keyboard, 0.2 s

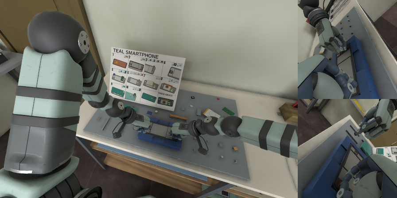R 120 593 287, -11 99 5, -92 -12 38, 0, tips 14 33 90, 16 43 91, 6 37 56, -8 35 49. L -24 557 298, 1 100 0, -100 1 -9, 0, tips 18 -37 67, 15 -39 104, 5 -36 62, -8 -33 56. Base. Head 22 48. Camera 642, 0 74 67, 100 0 0

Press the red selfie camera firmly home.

R> z3 thumb -1 -8 1 index -1 10 1 middle 0 -1 3 ring 0 -1 4
